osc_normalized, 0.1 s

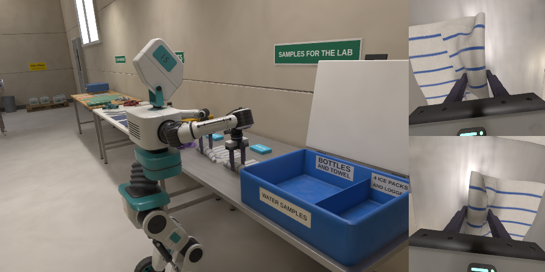R 448 -165 33, 0 0 -100, 100 -2 0, 60. L 460 195 32, 0 0 -100, -100 2 0, 57. Base. Camera -485 -1424 687, 48 83 -28, 85 -52 -7

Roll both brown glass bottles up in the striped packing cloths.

[0.000, 0.000, 0.000, 0.000, 0.000, 0.000, 0.15, 0.000, 0.000, 0.000, 0.000, 0.000, 0.000, 0.17, 0.000, 0.000, 0.000]
